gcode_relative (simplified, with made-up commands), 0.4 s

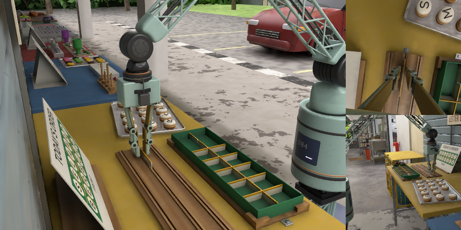R 885 -22 36, 0 0 -100, -100 0 0, 20. Camera 1198 912 532, -39 -85 -36, -91 42 -1

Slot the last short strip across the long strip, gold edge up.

G91 G1 X-0.4 Y0.0 Z0.1 A0.0 B0.0 C0.0 S0.0
